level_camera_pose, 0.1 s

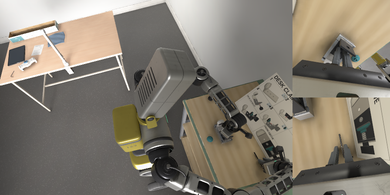R 502 1044 188, -10 91 41, 97 0 24, 17. L 346 1046 337, 0 100 0, -79 0 -61, 9. Base. Camera 1106, -10 86 51, 99 11 0
R626761297490591541597500524017 L587761334500600500421500439009 B500500500

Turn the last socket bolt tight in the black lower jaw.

L587761334501600500401501487000
